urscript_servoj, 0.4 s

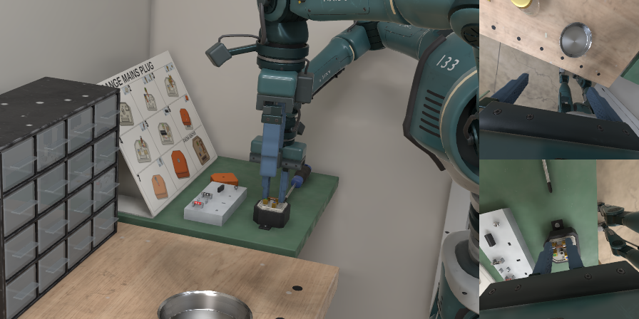R joints 94 63 -122 113 -101 63 -28, 386 -301 53, 1 0 -100, -99 17 -1, 25. L joints -20 131 34 118 128 -79 44, 365 262 341, 0 0 -100, 0 -100 0, 110. Torso joints 503. Base. Camera 305 1292 694, 9 -94 -34, -99 -13 7
servoj([1.6366, 1.1055, -2.1240, 1.9777, -1.7577, 1.1045, -0.4898]) # right
rq_move(198) # right
servoj([-0.3508, 2.2864, 0.6009, 2.0537, 2.2273, -1.3871, 0.7635]) # left
rq_move(0) # left
set_torso([0.503])
set_base([0.000, 0.000, 0.0000])

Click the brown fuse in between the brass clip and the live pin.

servoj([1.6391, 1.1039, -2.1217, 1.9777, -1.7574, 1.1086, -0.4882]) # right
rq_move(203) # right
servoj([-0.3511, 2.2867, 0.6005, 2.0543, 2.2267, -1.3862, 0.7638]) # left
set_base([0.000, 0.000, -0.0003])
